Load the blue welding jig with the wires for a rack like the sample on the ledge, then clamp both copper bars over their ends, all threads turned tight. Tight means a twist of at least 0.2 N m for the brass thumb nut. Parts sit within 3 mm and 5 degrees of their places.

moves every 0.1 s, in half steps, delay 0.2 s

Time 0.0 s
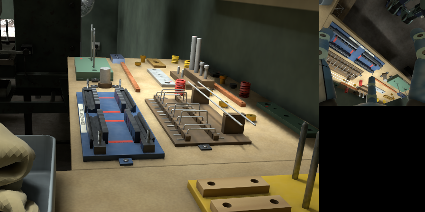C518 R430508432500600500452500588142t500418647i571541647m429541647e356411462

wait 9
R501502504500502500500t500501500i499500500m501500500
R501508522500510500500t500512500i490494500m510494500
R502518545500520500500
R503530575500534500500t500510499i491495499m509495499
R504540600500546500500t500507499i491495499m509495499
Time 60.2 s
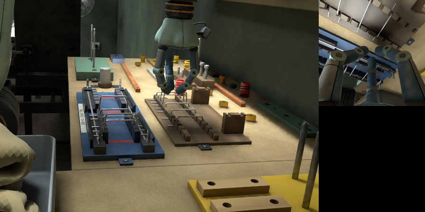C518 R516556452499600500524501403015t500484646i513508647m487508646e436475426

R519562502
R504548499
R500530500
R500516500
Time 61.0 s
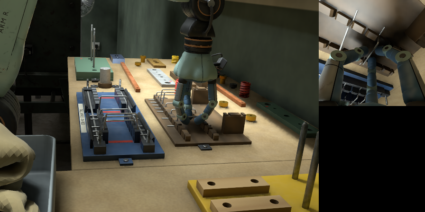C518 R523571452500600500525500403015t500484646i513508647m487508646e445477429

hold
Rt500505500i495497500m504497500
Rt500505500i495497500m504497500
Rt500505500i495497500m504497500
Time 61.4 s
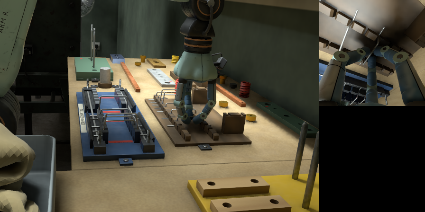C518 R523571452501600500525500403006t500489647i509505647m490506647e445477429

Rt500500499i495497499m505497500
Rt500502499i497498498m502499499
Rt500506497i492496495m507496496
Rt500511496i488493493m511494493
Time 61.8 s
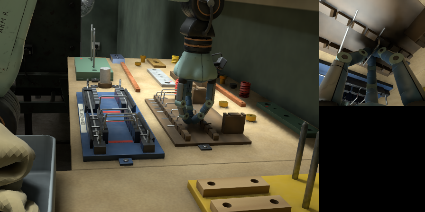C518 R523571452501600500525500403001t500490647i506503648m493503647e445477429

Rt500511495i486492491m513493492
R500496500
R500480500
R496462499
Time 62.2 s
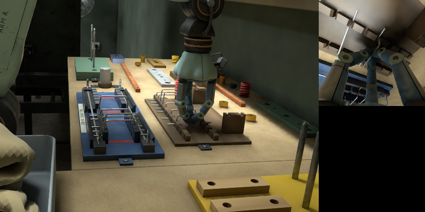C518 R523570452500600500525500403000t500493646i505503647m494503647e445477428

R474448492
R449442483
R424456474
R409478467
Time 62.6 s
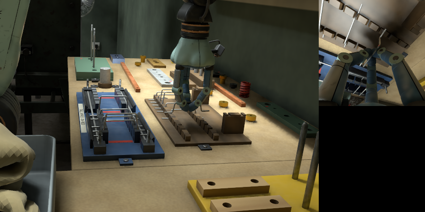C518 R517560450501600500525500403000t500493646i505503647m494503647e436475426

R404492466
R402498467
R405506468
R413512470
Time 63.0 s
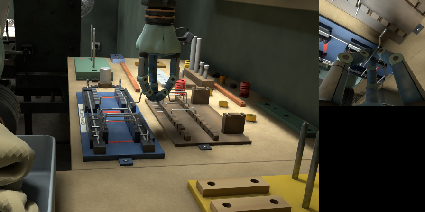C518 R496557443501600500525500403000t500493646i505503647m494503647e414474420

R440518479
R469522489
R489514496
R498504498
